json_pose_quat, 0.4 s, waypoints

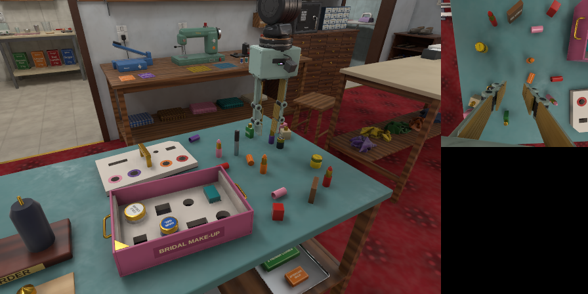R 824 253 116, -1 1 -100, 17 99 1, 48. Camera 228 739 478, 76 -41 -50, -47 -88 0
{"arm": {"position": [0.824, 0.253, 0.116], "rotation": [0.004, -0.085, -0.996, -0.006], "gripper": 0.048}}

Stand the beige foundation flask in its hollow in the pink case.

{"arm": {"position": [0.891, 0.112, 0.103], "rotation": [-0.002, -0.186, -0.983, 0.001]}}
